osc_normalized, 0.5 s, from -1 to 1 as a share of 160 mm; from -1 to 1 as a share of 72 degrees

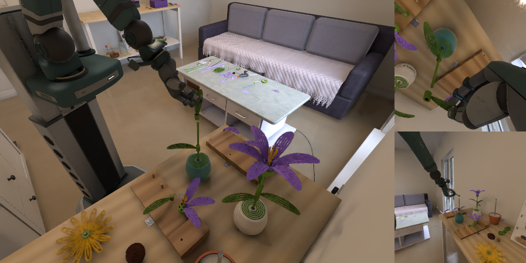R 587 34 1125, 97 -14 -19, -14 32 -94, 0, tips 15 40 124, 24 55 125, 6 55 126. Base. Camera 823 -403 1443, -35 66 -66, 88 47 -1

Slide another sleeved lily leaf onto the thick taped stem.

[0.017, 0.033, -0.041, 0.008, 0.060, -0.007, 1.00, 0.000, 0.000, 0.000, 0.000, 0.000, 0.000, 0.000, 0.000, 0.000, 0.000, 0.000, 0.000]
